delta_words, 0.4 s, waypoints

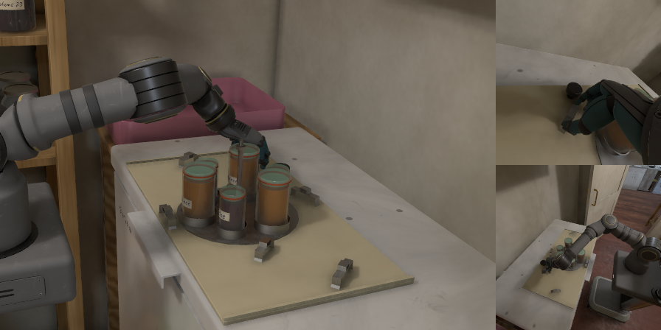R 34 518 1246, 12 94 32, 93 0 -37, 23, tips 13 15 105, 13 64 106, 5 36 63. Base. Camera 562, 2 39 92, 100 -5 0

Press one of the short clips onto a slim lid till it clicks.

R right 1 down 6 near 1 close 7t500506499i500492499m500500499 B500500500
